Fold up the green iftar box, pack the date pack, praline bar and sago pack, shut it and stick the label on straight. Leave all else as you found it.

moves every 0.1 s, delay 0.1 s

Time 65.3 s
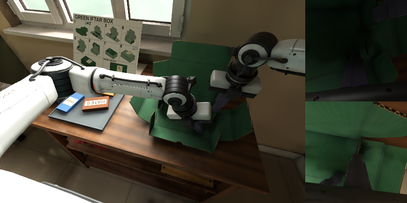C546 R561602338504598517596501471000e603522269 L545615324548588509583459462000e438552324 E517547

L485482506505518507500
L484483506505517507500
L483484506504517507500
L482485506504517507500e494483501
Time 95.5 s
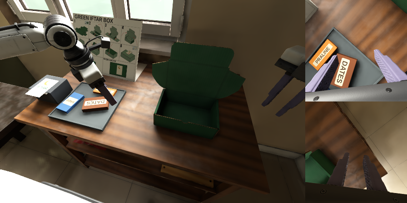C546 R592582321499600500544500410034e618520251 L453595354515597518552508415088e381532300 E517547

L470500508494515508500
L471501508495515508500
L472504508495515508500e505496505
L478512506494515508500
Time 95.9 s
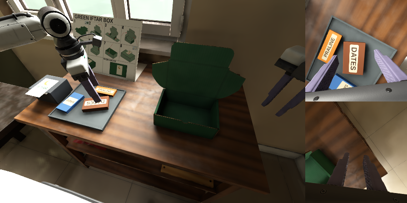C546 R592582321499600500544500410034e618520251 L441595357507599507530504405088e381532301 E517547

L486518505494514507500
L493515502497509504500
hold
hold
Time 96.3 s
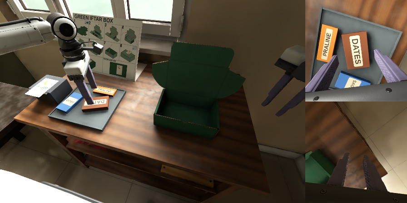C546 R592582321499600500544500410034e618520250 L435601359500600500514500401088e384532304 E517547

hold
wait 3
R500499499
hold
hold
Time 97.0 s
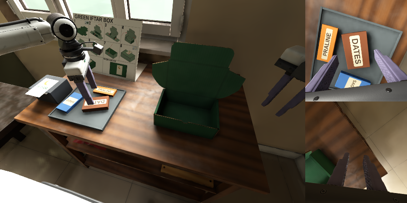C546 R592582321499600500544500410034e618520250 L435601359500600500514500401088e384532304 E517547

hold
L500521500
L500539500
L500536500499501500500
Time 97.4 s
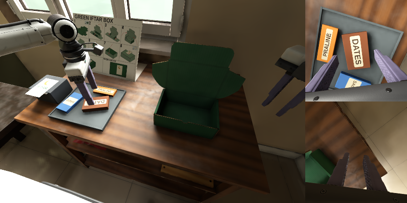C546 R592581321499600500544500410034e618520251 L435604359500600501514501401088e384533304 E517547

L500520501
L500508500
hold
hold
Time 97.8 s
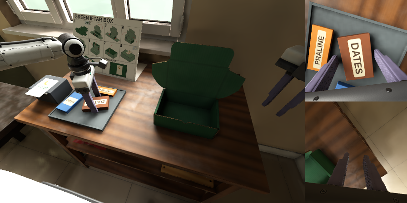C546 R592581321499600500544500410034e618520250 L435615359500600500513500401088e385536305 E517547

L500500500500500500478
hold
hold
hold
hold
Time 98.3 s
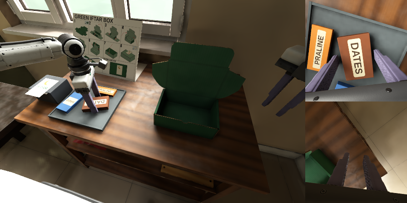C546 R592581321499600500544500410034e618520250 L435615359500600500513500401075e385536305 E517547

hold
L500498500
L501488500501500500495
L501478500
R500500500 L500483500
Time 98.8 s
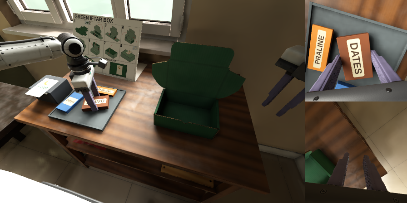C546 R592581321499600500544500410034e618520250 L436613359500600500513500401070e385535304 E517547

L500493500
hold
hold
L508479498500492500500e504489503
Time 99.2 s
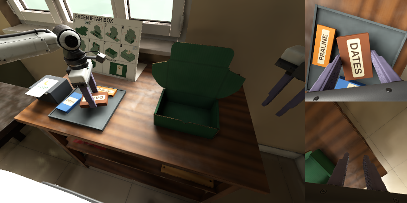C546 R592581321499600500544500410034e618520250 L435608359500600500513500401069e384534304 E517547

L517460496500484500500
L529459494500482501500
L538471493499482500500
L546485493499482500500
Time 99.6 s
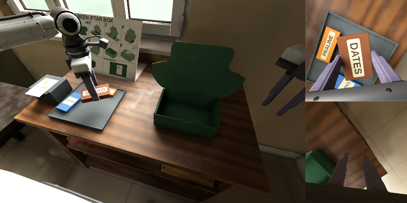C546 R592581321499600500544500410034e618520251 L442595358500600501531501405069e387529306 E517547

L551494492500482500500
L553499492500482500500
L553499493500482499500e534493519
L552499493500481499500
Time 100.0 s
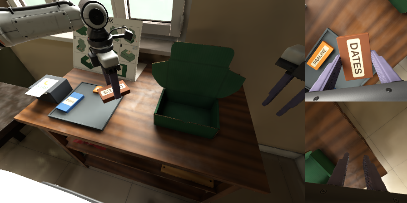C546 R592581321500600500544500410034e618520251 L464591354499600500556501417069e400527315 E517547

L552499492500481499500
L552500492500482499500
L552499493500482500500
L552499493500482500500e545495509
